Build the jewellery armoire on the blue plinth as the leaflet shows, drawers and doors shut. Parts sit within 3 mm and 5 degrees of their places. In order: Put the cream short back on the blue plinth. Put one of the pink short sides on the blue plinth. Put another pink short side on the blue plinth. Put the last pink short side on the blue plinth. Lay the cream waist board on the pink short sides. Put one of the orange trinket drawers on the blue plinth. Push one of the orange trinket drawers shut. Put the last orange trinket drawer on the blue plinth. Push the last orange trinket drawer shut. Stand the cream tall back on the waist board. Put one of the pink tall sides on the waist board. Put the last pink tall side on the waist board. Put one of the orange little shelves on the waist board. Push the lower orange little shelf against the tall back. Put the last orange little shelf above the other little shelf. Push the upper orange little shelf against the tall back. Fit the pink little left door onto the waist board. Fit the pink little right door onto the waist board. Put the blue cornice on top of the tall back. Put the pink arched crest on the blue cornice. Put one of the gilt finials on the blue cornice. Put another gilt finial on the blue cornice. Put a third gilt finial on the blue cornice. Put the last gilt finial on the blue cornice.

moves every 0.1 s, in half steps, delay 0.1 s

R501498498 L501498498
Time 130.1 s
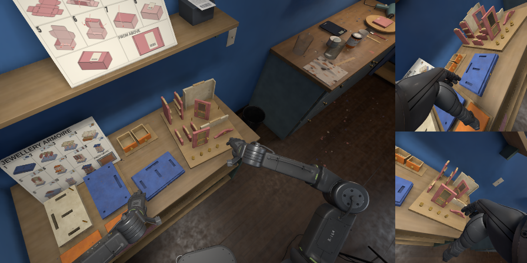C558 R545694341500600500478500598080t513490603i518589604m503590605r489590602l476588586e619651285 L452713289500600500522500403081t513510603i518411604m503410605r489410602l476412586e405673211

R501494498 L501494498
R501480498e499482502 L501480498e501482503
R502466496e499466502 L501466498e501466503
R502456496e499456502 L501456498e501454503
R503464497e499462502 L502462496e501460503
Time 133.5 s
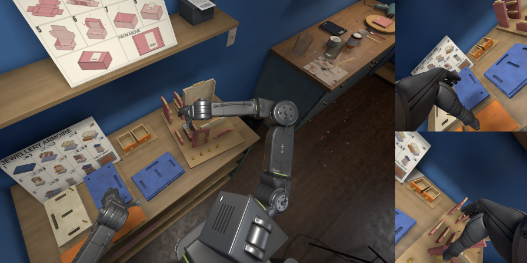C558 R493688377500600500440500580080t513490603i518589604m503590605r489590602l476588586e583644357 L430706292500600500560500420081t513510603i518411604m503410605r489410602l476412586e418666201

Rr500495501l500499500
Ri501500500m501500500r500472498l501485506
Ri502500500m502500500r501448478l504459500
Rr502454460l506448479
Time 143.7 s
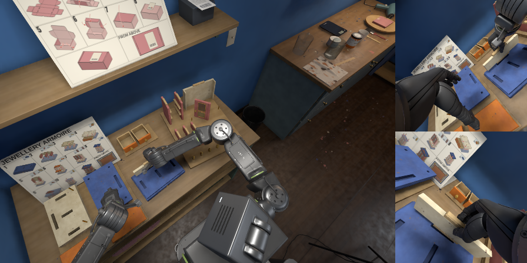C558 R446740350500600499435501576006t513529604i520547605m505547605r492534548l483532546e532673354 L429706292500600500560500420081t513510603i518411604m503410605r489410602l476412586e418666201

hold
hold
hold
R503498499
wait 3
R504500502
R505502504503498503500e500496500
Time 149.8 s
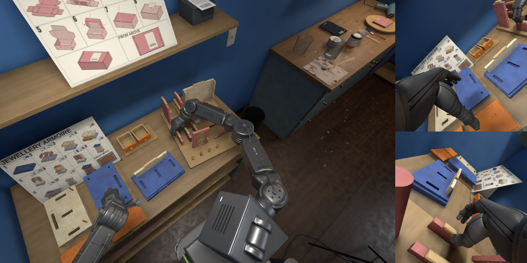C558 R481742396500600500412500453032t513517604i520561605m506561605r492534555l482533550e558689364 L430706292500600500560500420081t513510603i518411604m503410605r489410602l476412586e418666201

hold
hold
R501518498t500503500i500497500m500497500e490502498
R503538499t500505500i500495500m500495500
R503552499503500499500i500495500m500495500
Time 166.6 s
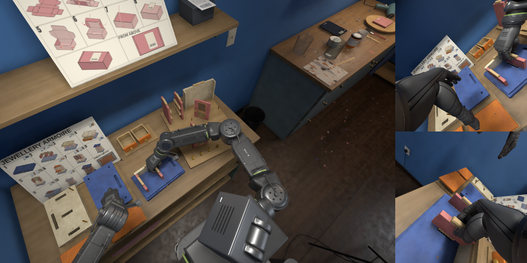C558 R455742339501600501424501435006t513529604i520547605m505547605r492535547l482535542e543682360 L430706292500600500560500420081t513510603i518411604m503410605r489410602l476412586e418666201

R503510499501500503500m499481488r499501500
R503510499
R503510499e496502498
R503510499500500500500
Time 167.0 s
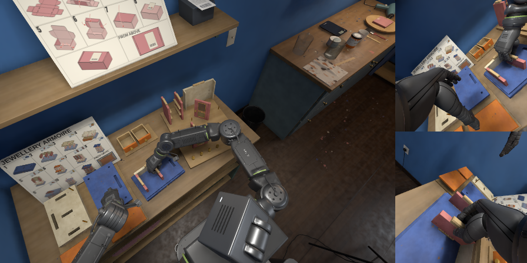C558 R455744339500600501423501436006t513529604i520547605m505547605r491536547l482535542e543683360 L429706292500600500560500420081t513510603i518411604m503410605r489410602l476412586e418666201

R503510499
R503508499
hold
hold
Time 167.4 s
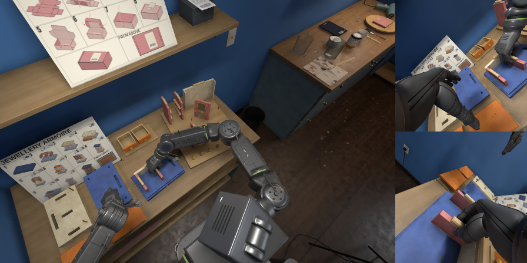C558 R455746339500600501423501436006t513529604i520547605m505547605r491536547l481535542e543684360 L429706292500600500560500420081t513510603i518411604m503410605r489410602l476412586e418666201

Rt503525489i496486493m499486492
Rt501509497i499495498m500495497
Rt500499500i501500500m501500500
Rt501499500i503501500m502501500
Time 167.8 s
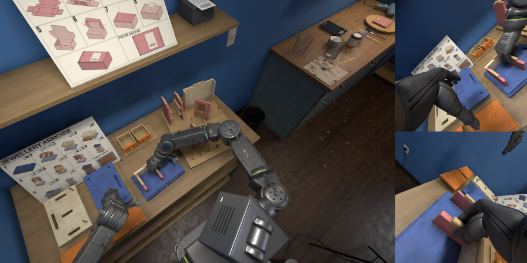C558 R455746339500600501424501436007t512527604i519547605m504547605r491536547l481535542e543684360 L430706292500600500560500420081t513510603i518411604m503410605r489410602l476412586e418666201

Rt500499500i501502500m500502500
Rt500499500i500503500m500503500
Rt500496500i500507500m500507500r500499501l500500501
Rt500490500i500511500m500511500l501498502
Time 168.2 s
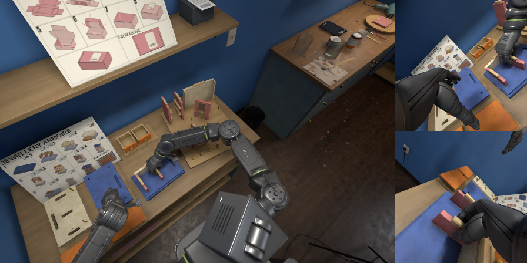C558 R455746339500600501423501436012t512525604i520550605m505550605r491536547l481535542e543684360 L429706292500600500560500420081t513510603i518411604m503410605r489410602l476412586e418666201

Rt500492500i500510500m500510500r500499505l500499503
Rr500499504l501498505
hold
Rr501498503l500500503
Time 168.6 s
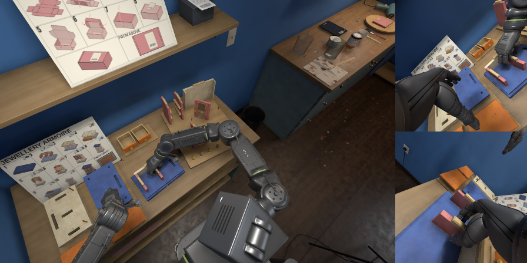C558 R455746339500600501423501436031t512517604i520561605m505561605r491534551l482533547e543684360 L429706292500600500560500420081t513510603i518411604m503410605r489410602l476412586e418666201

R504494500r501499503l500500502
R504470500r500500502
R506440505r500501502l501500501
R520414523503502503500
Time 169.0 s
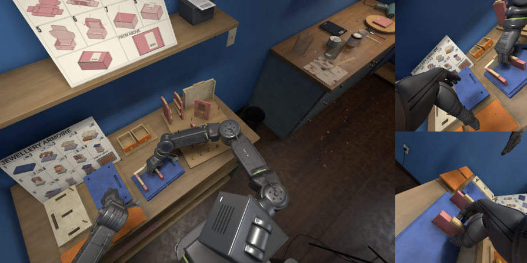C558 R455744339500600501423501436032t512517604i520561605m505562605r492533554l482533549e543683360 L429706292500600500560500420081t513510603i518411604m503410605r489410602l476412586e418666201

R538404546506504505500l500500501e549448518
R559414573512506508500e573450523
R573432595513506510500e588460523
R582448608515508511500
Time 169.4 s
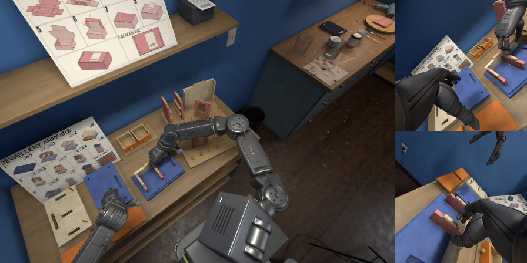C558 R460731347497600505422501437032t512517604i520561605m505562605r492534555l482533550e550676363 L429706292500600500560500420081t513510603i518411604m503410605r489410602l476412586e418666201

R588458615516508512500
R590468616516510512500
R591478617517510510500e598500508
R593490618519510511500e593504503
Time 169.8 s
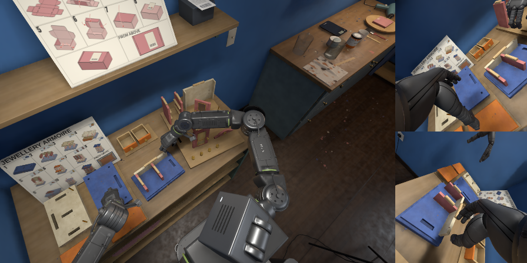C558 R473724365491599514419501441032t512517604i520561605m505562605r492534555l482533550e566673366 L430706292500600500560500420081t513510603i518411604m503410605r489410602l476412586e418666201

R592500620519508511500e589512499
R591512619518508513500e579518497
R591524619516508512500
R590532616516510512500
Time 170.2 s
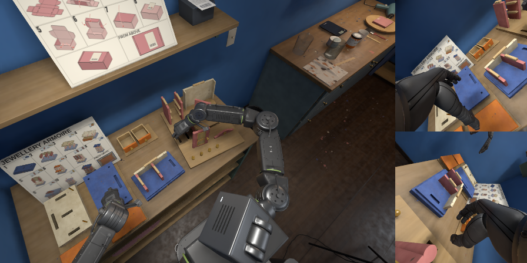C558 R487724384485596524417501445032t512517604i520561605m505562605r492534555l482533550e580674366 L430706292500600500560500420081t513510603i518411604m503410605r489410602l476412586e418666201

R588540615517510510500
R581550606517510510500
R572562593516508509500
R553570566e515536496
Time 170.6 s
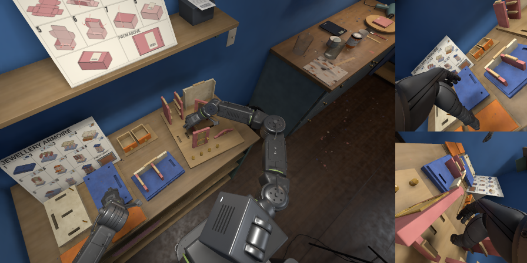C558 R500731402481593533414500449032t512517604i520561605m505562605r492534555l482533550e590680365 L430706292500600500560500420081t513510603i518411604m503410605r489410602l476412586e418667201

R534572540507504503500
R516552518 L501500498
R506530505
hold
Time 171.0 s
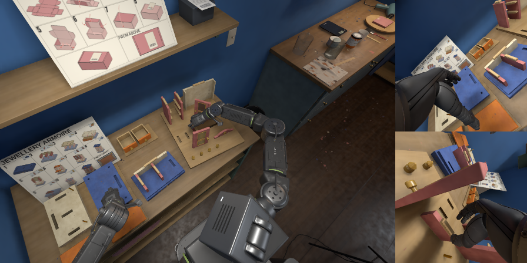C558 R505741409479591536413500451032t512517604i520561605m505562605r492534555l482533550e592685364 L430706292500600500560500420081t513510603i518411604m503410605r489410602l476412586e418666201

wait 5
R499498497
hold
hold
hold
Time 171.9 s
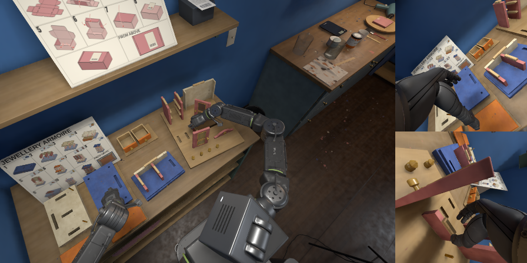C558 R505742409480591537413500451032t512517604i520561605m505562605r492534555l482533550e592686364 L430706292500600500560500420081t513510603i518411604m503410605r489410602l476412586e418666201

R501518498t500502500i500498500m500498500
R500538500t500505500i500495500m500495500
R500550500
R501550498t500504500i500495500m500495500
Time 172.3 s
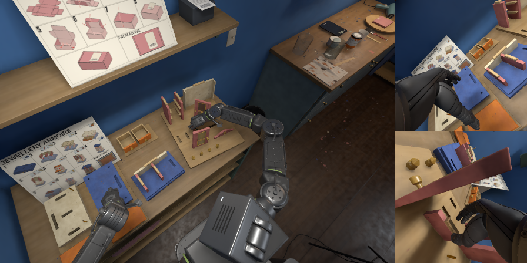C558 R505745409479591537413500451026t512519604i520558605m505558605r492534555l482533550e591687364 L430706292500600500560500420081t513510603i518411604m503410605r489410602l476412586e418666201

R501536498t500504500i500495500m500495500
Rm500495500
Rt500504500i500495500m500495500
Rt500504500i500495500m500495500
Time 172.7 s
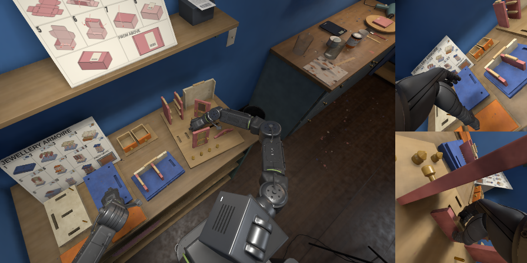C558 R505751409480591537413500451016t512524604i520553605m505552605r492534555l482533550e590690364 L430706292500600500560500420081t513510603i518411604m503410605r489410602l476412586e418666201

Rt500504500i500495500m500495500
Rt500504500i499495500m500495500
Rt501500500i499497500m500499500
Rt502514495i498494497m499494496r500500499l500500499
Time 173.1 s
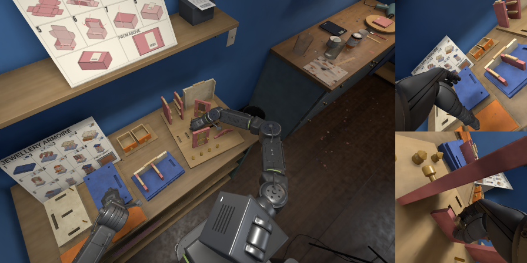C558 R505751409480591537413500451009t512526605i520548606m506548606r492534555l482533550e590690364 L430706292500600500560500420081t513510603i518411604m503410605r489410602l476412586e418666201

Rt503528487i497488494m499488493r500500497l501500498
Rt505536480i497483491m499484490
Rl501500498
Rt505533482i498482492m499484491r500500498l500500498
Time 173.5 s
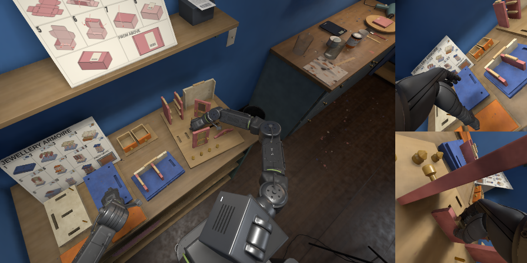C558 R505751409480591537413500451006t512529604i517548605m505547605r492534553l483533548e590690364 L430706292500600500560500420081t513510603i518411604m503410605r489410602l476412586e418666201

Ri500482491r500500498l500500498
Rt505533482r500500498l500500498
hold
Ri497483492r500500498l500500498
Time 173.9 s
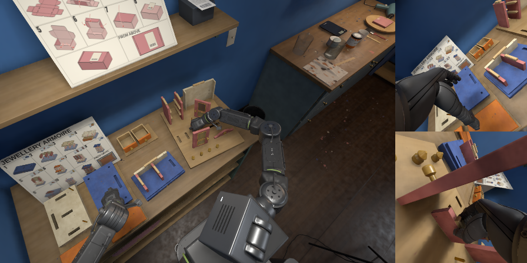C558 R505751409480591537413500451006t512529604i519547605m504547605r492534551l482533546e590690364 L430706292500600500560500420081t513510603i518411604m503410605r489410602l476412586e418666201

R501494498
R501478498
R498458495502496501500r499501498l500501499
R487440490500486500500e489474506
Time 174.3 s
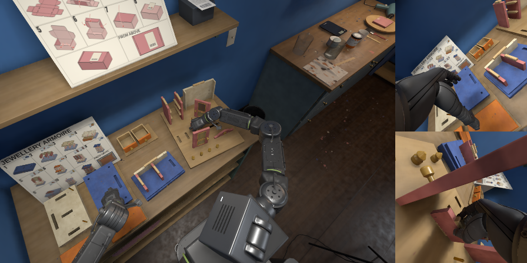C558 R504750409479591537413500451006t512529604i522547605m504547605r492534549l482533544e590690364 L430706292500600500560500420081t513510603i518411604m503410605r489410602l476412586e418666201

R475428482500472500500
R458422472498462499500
R441420460498458499500
R422430444497468501500
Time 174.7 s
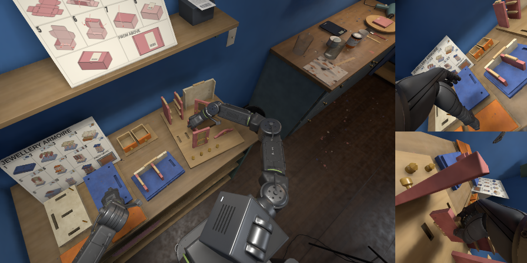C558 R500739406475591533420500439006t512529604i522547605m504547605r491534548l482534544e588686365 L430706292500600500560500420081t513510603i518411604m503410605r489410602l476412586e418666201

R409448425e443476509
R408474404499498502500
R420496386500506500500
R447514372500508500500
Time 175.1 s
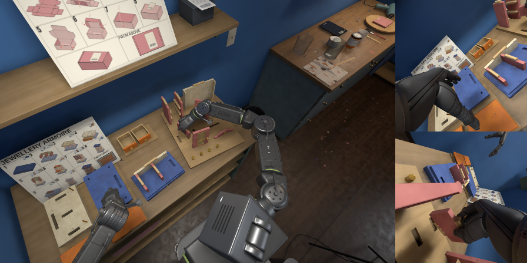C558 R486732395472591530427500432006t512529604i522547605m504547605r491534548l482534544e580683366 L430706292500600500560500420081t513510603i518411604m503410605r489410602l476412586e418667201

R471524361
R488530358e509486500
R491532357499498502500e500484500
R478526366e473478501
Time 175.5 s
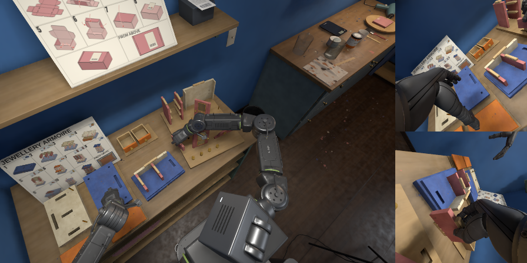C558 R481735374473591531425500434006t512529604i522547605m504547605r491534548l482534544e580680366 L430706292500600500560500420081t513510603i518411604m503410605r489410602l476412586e418667201

R460522380
R458522410
R466526440
R480522467i494483491m500483490r500501499l500501499
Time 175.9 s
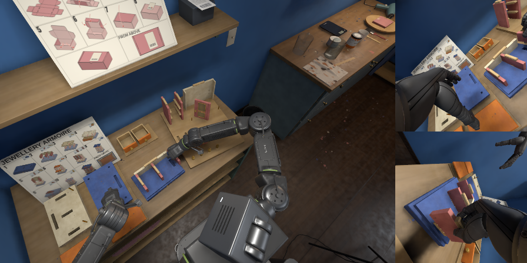C558 R475739357472591531425500434006t512529604i522547605m504547605r491534548l482534544e575677366 L430706292500600500560500420081t513510603i518411604m503410605r489410602l476412586e418667201

hold
hold
Ri494481490m500486492r500501500
hold
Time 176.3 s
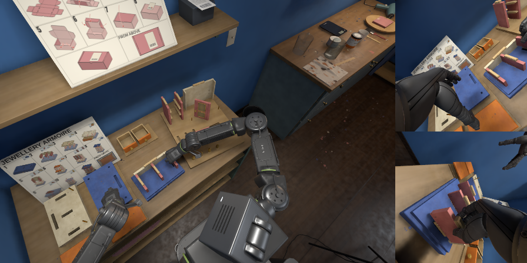C558 R473742354472591531425499434006t513528604i522546605m504547605r491535547l482535543e571678366 L430706292500600500560500420081t513510603i518411604m503410605r489410602l476412586e418667201

hold
Rm500484491
hold
R504498500
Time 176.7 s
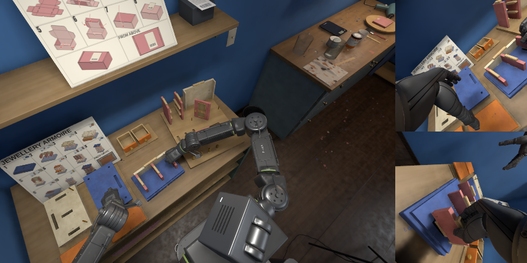C558 R473742354472591531425499433006t512529604i518547605m505547605r492536547l482535543e571678366 L430706292500600500560500420081t513510603i518411604m503410605r489410602l476412586e418667201

R504498500
Rt504534481i498482491m498485491
hold
hold
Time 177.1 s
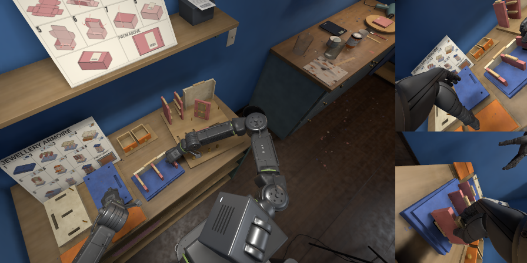C558 R473742354472591531425499433006t512529604i518547605m505547605r492536547l482535543e571678366 L430706292500600500560500420081t513510603i518411604m503410605r489410602l476412586e418667201

R503500499
R502500501497496501500
R500500500
R500500500497494501500
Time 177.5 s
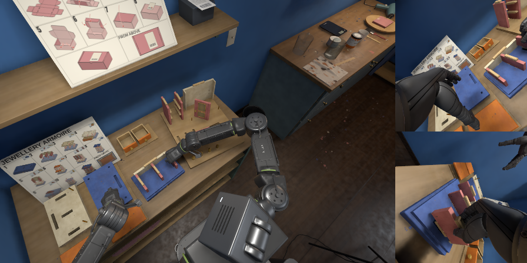C558 R473742354472591530426499433006t512529604i518547605m504547605r492536547l482535543e572678366 L430706292500600500560500420081t513510603i518411604m503410605r489410602l476412586e418667201

hold
R501504498t503533482
R501508498
R501510498
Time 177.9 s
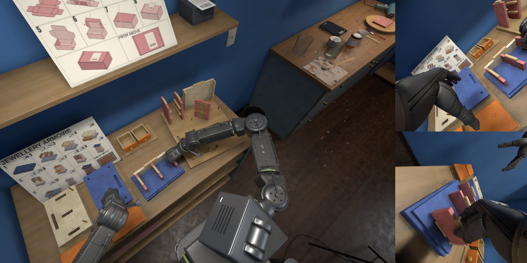C558 R473742354471591528427498431006t512529604i518547605m504547605r492536547l482535543e572679366 L430706292500600500560500420081t513510603i518411604m503410605r489410602l476412586e418667201

R503512499
R503512499
R503512499
R503510499
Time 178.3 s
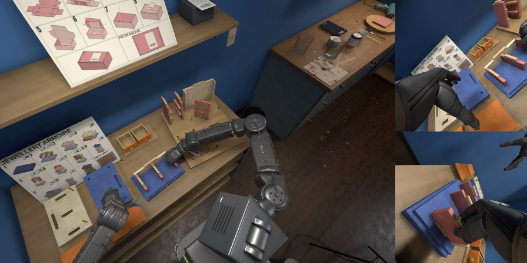C558 R473744354471591528427498431006t512529604i518547605m504547605r492536547l482535543e571680366 L430706292500600500560500420081t513510603i518411604m503410605r489410602l476412586e418667201

R503508499
hold
hold
hold
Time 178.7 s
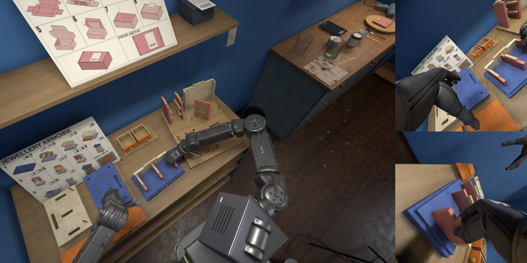C558 R473746354471591528427498431006t512529604i518547605m504547605r492536547l482535543e571681366 L430706292500600500560500420081t513510603i518411604m503410605r489410602l476412586e418667201

hold
R503500499t501518493i500491497m500491496 L505506522500492496500
Rt501500500i500499500m500499500 L509512548500484491500
Rt500499500i500501500m500501500 L514520579500474485500
Rt500499500i499501500m500501500 L517526602502468481500
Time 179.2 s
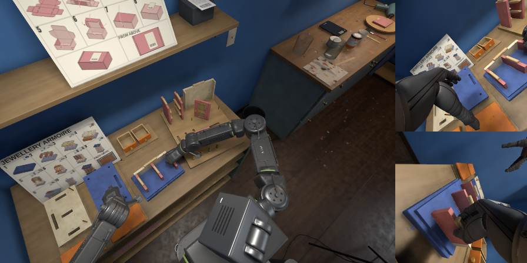C558 R473746354471591529427498431008t512527604i519548605m505548605r492536547l482535543e571681366 L430708296503600500564498423081t513510603i518411604m503410605r489410602l476412586e417665205

Rt500499500i499502500m500502500 L520530615502464477500e492458637
Rt500498500i499503500m500503500 L520532619502460477500
Rt500492500i500509500m500510500r500500501l500499503 L521534622503460475500
R502494496t501491500i501511500m500512500r500498505 L521534622503458475500
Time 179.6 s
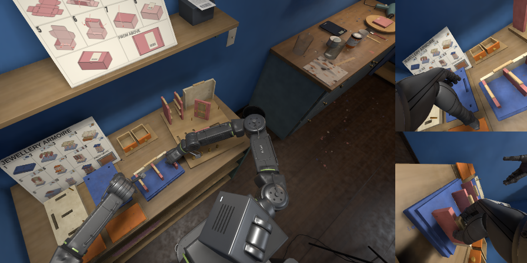C558 R473746355471591528427498431014t512525604i517551605m505551605r492536547l482535543e571681366 L433712313515599501577489437081t513510603i518411604m503410605r489410602l476412586e416658224

R502474496i502509500r500499504l501498505 L520534624505460476500
R502448501497500501500t501497500m501504500 L520534624505458476500
R499426513490506507500r500500502l500500502 L521534622504458478500e534514626
R496412527480512510500l500500501 L522534620502458477500
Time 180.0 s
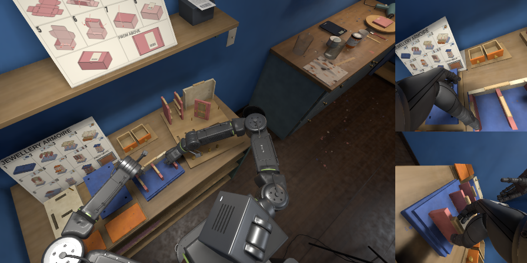C558 R473742355471592528427498431032t513517604i519561605m505561605r492535551l482533548e571680366 L436718333527596507586479455081t513510603i518411604m503410605r489410602l476412586e418658245

R492408541474518514500r500500502l500500502 L521532617504460478500
R492408547468520516500 L519530612504462478500
R491412549467520518500r500500502 L516526598505468480500
R492416547468520516500 L513520577503474484500
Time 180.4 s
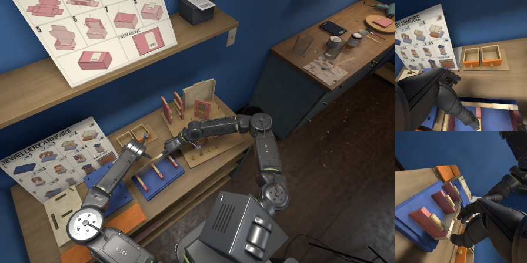C558 R472728360466592518422483440032t513517604i519562605m506561605r492535554l482533550e576679366 L439723351537592514591468473081t513510603i518411604m503410605r489410602l476412586e424662264

R492428541472518513500e509500500 L509512548502482490500e527522546
R494442532477514511500r500499501 L504506524e517512525
R495460520485510509500 Le508504510
hold
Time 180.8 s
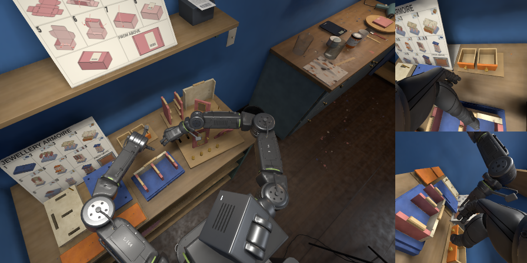C558 R470717367461592507419469450032t513517604i519562605m506561605r492534555l482533550e578679366 L441725360540590518591463482081t513510603i518411604m503410605r489410602l476412586e429666272

hold
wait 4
R500500496 L500498496
R499500493 L501496494
hold
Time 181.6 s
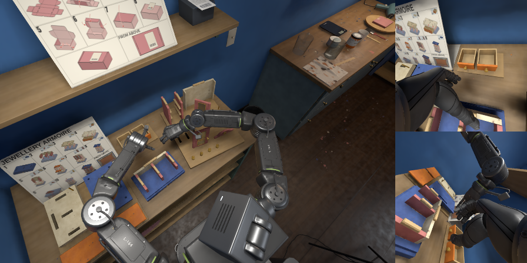C558 R470715368459591506418467453032t513517604i519562605m506561605r492534556l482533550e579679366 L441725360540590519591463482081t513510603i518411604m503410605r489410602l476412586e430666273

hold
hold
hold
B500501501
B502505508
